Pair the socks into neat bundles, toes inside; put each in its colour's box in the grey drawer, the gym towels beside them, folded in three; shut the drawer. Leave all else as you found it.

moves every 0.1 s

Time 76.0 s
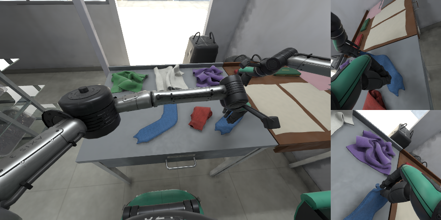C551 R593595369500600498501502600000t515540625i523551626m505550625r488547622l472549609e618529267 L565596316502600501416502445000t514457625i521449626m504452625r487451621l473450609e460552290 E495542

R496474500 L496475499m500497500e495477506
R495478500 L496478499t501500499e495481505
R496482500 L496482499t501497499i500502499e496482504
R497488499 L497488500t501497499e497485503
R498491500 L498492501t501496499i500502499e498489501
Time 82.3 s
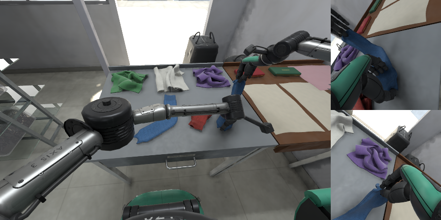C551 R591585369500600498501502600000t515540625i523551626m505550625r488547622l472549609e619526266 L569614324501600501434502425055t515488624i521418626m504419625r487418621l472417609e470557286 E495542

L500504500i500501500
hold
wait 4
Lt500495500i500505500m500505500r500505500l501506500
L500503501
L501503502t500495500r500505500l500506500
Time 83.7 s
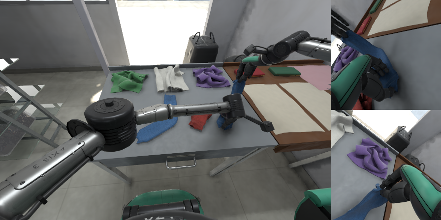C551 R591585369500600498501502600000t515540625i523551626m505550625r488547622l472549609e619526266 L570614325501600502434502425038t515480624i521427626m504429625r487430621l472429609e471556286 E495542

L501503502t500496500i500506500m500504500r500505500l500505500
L501503502t500495500i500506500m500504500r500505500l500505500
L501504501t500495500i500506500m500504500r500505500l500505500
L501504501t500495500i500506500m500504500r500505500l500505500
L501504501t500495500i500506500m500504501r500505500l500505500
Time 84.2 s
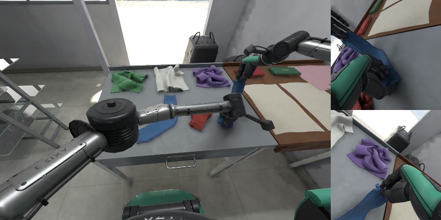C551 R591585369500600498501502600000t515540625i523551626m505550625r488547622l472549609e619526266 L571614326501600502434502425025t515474624i521433626m504435625r487438621l472437609e473556285 E495542

L501503501t500495500i500507500m500504501r500505500l500505500
Lt500495500i500507499m500505500r500505500l500505500
L499504500t500495500i500507500m500506500r500505500l500505500
Lt500495500i500506500m500506500r500505500l500505500
Lt500495500i500506500m500505500r500505500l500505500
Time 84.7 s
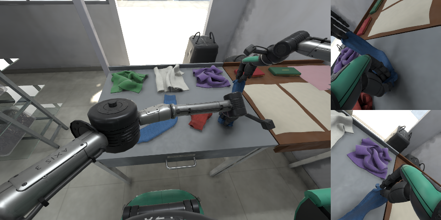C551 R591585369500600498501502600000t515540625i523551626m505550625r488547622l472549609e619526266 L572614327501600502434502425010t515467625i521441626m504443626r487445622l472445609e474556285 E495542

Lt500495500i500507499m500506500r500505500l500505500
Lt500494500i500507499m500505500r500505500l501505500
Lt500494500i499507500m500505500r500505500
L499503499t500493500i499506500m500505500r500504500
Lt500492499i499501499m500506499l500501500
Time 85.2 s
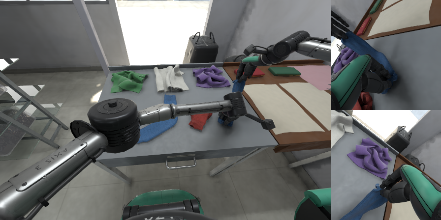C551 R591585369500600498501502600000t515540625i523551626m505550625r488547622l472549609e619526266 L572614326501600502434502425001t514464626i521447626m504449626r487452622l473451609e474556285 E495542

Lt501491497i500505498m500503499
L499504500t502482494i499510497m501505498
Lt503474490i499514495m501507497
Lt503471489i499514494m501507496
hold
L499502500
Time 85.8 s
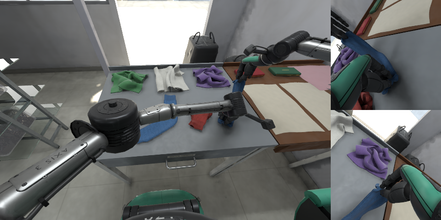C551 R591585369500600498501502600000t515540625i523551626m505550625r488547622l472549609e619526266 L572614327501600502434502425000t515462626i525449626m504450626r487453622l472451609e474556285 E495542

L499499499
L499494498500501500500
L498488498500502500500
L497483497500503499500
L496480496500504499500
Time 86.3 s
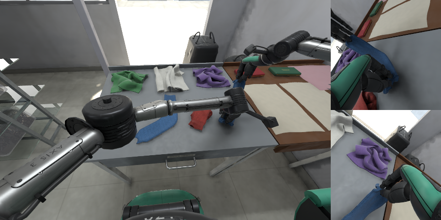C551 R591585369500600498501502600000t515540625i523551626m505550625r488547622l472549609e619526266 L571608325502600502432502427000t515462625i525449626m504450626r487453622l472451609e471555286 E495542

L495479496499505500500
L495479496499505500500
R499499500 L495478496500506500500
R497499500 L494479495500506501500
R496498499 L493480494500506500500e490486507
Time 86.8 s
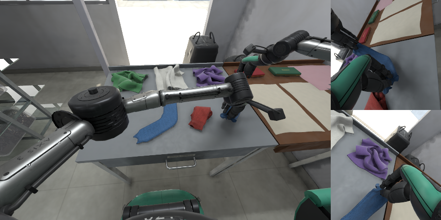C551 R590584369500600498501502600000t515540625i523551626m505550625r488547622l472549609e619526266 L568597323501600501425502434000t515462625i525449626m504450626r487453622l472451609e466551289 E495542

R495497499500499500500 L493480494500506500500e489480508
R495497499 L493480494500506500500e489481507
R494497499 L493480494499506500500
R494497500 L492482494499505500500e490488504
R494497500 L493485494499505500500e490484504
